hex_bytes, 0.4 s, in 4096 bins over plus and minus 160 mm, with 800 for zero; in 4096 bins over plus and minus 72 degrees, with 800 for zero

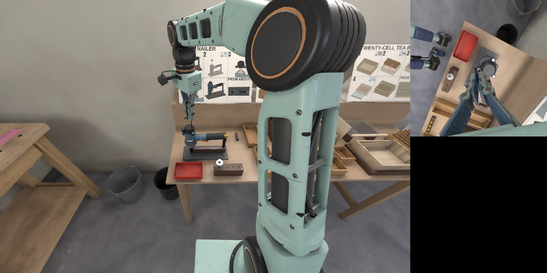R -63 361 495, 0 100 -1, -67 1 74, 3. Base. Camera 1472, 0 70 72, 100 0 0

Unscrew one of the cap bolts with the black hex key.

7E482980B80A802D75FFF800800800
